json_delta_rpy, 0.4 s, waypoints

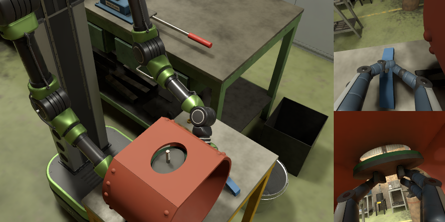R 586 -146 249, 78 -2 63, 8 -99 -14, 43, tips 0 -29 144, 12 33 146, -12 31 147. L 673 63 45, 71 6 -71, -13 -97 -21, 6, tips 0 13 143, 12 4 141, -12 -24 147. Base. Camera 980 -626 1169, -44 52 -73, 76 65 1

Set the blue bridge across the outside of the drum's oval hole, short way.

{"right": {"position": {"x": -0.8, "y": 0.1, "z": 4.9}, "rotation": {"roll": -0.1, "pitch": -0.2, "yaw": 0.0}, "grip": 0.23, "thumb": {"thumb_x": 0.0, "thumb_y": 26.2, "thumb_z": -9.3}, "index": {"index_x": 0.0, "index_y": -25.7, "index_z": -6.9}, "middle": {"middle_x": 0.0, "middle_y": -23.3, "middle_z": -7.3}}, "left": {"position": {"x": -58.8, "y": 73.4, "z": 34.8}, "rotation": {"roll": -0.4, "pitch": -5.6, "yaw": -2.0}, "grip": 0.00, "thumb": {"thumb_x": 0.0, "thumb_y": -20.7, "thumb_z": -10.4}, "index": {"index_x": 0.0, "index_y": 7.4, "index_z": -3.7}, "middle": {"middle_x": 0.0, "middle_y": 27.6, "middle_z": -11.0}}}
